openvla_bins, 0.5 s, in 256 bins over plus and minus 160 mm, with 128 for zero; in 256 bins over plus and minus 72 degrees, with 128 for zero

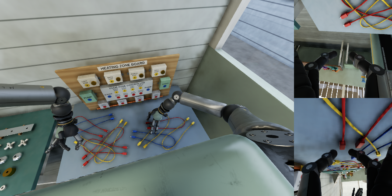R 15 185 779, -56 62 56, 26 76 -59, 24, tips 0 -22 145, 23 101 131, 0 20 146, -23 101 131. L -406 271 534, -1 96 29, 99 -3 13, 25, tips 0 22 145, 23 -102 130, 0 -21 146, -23 -102 130. Base. Camera 773, 0 -60 -80

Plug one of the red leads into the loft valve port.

128 133 136 128 128 128 50 128 128 128 128 128 128 128 128 128 128 128 128 128 128 128 128 128 128 52 128 128 128 128 128 128 128 128 128 128 128 128 128 128 128
